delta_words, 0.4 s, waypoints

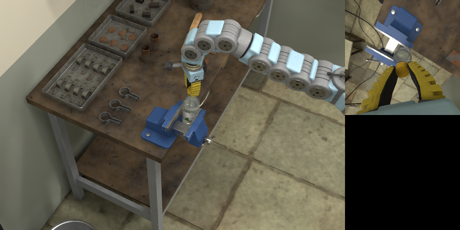R 69 1427 1219, 0 100 0, -32 0 95, 25. Base. Camera 1656, 0 79 61, 100 0 0

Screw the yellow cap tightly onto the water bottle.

R left 1 up 2 cw 1 open 45 B500500500
